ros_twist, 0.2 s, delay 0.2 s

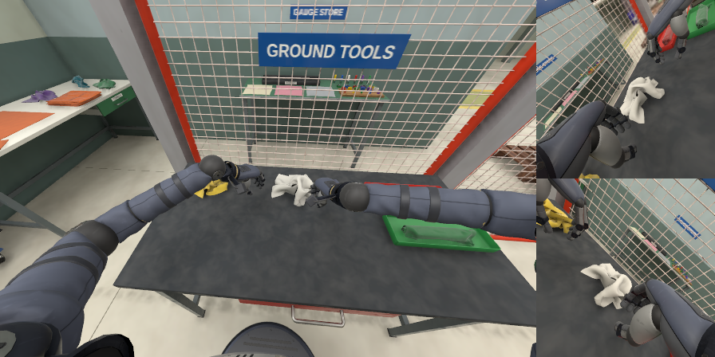R 552 -134 961, 15 4 -99, 96 24 16, 26, tips 15 26 124, 21 68 125, 4 67 125, -12 68 121, -27 70 109. L 582 96 965, 11 -10 -99, -73 67 -15, 27, tips 15 -26 124, 21 -68 125, 4 -68 125, -12 -68 121, -28 -70 109. Base. Head 5 45. Camera 131 7 1478, 70 6 -71, 9 -100 0

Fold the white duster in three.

right_twist: {linear: {x: 0.044, y: 0.067, z: -0.058}, angular: {x: -0.01, y: 0.14, z: -0.07}}
right_gripper: {position: 0.026}
right_thumb: {thumb_x: 0.000, thumb_y: 0.000, thumb_z: 0.000}
right_index: {index_x: 0.000, index_y: 0.000, index_z: 0.000}
right_middle: {middle_x: 0.000, middle_y: 0.000, middle_z: 0.000}
right_ring: {ring_x: 0.000, ring_y: 0.000, ring_z: 0.000}
right_little: {little_x: 0.000, little_y: 0.000, little_z: 0.000}
left_twist: {linear: {x: 0.085, y: -0.098, z: -0.064}, angular: {x: 0.13, y: 0.08, z: -0.46}}
left_gripper: {position: 0.027}
left_thumb: {thumb_x: 0.000, thumb_y: 0.000, thumb_z: 0.000}
left_index: {index_x: 0.000, index_y: 0.000, index_z: 0.000}
left_middle: {middle_x: 0.000, middle_y: 0.000, middle_z: 0.000}
left_ring: {ring_x: 0.000, ring_y: 0.000, ring_z: 0.000}
left_little: {little_x: 0.000, little_y: 0.000, little_z: 0.000}
cmd_vel: {linear: {x: 0.000, y: 0.000}, angular: {z: 0.00}}
head: {pan: 0.00, tilt: 0.00}
